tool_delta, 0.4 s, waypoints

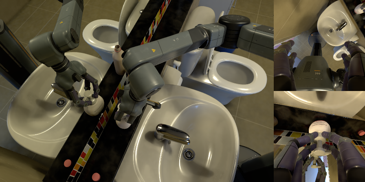R -79 726 311, -33 94 9, -21 2 -98, 9, tips 22 -12 176, 22 16 178, -22 19 176, -22 -17 177. L 305 332 5, 0 100 0, -37 0 93, 151, tips 22 88 176, 22 -88 176, -22 -88 176, -22 88 176. Camera 856, -4 88 48, 100 4 0

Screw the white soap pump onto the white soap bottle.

R510500524507507524491t499500500i500494498m500493499r500509499 L500500502
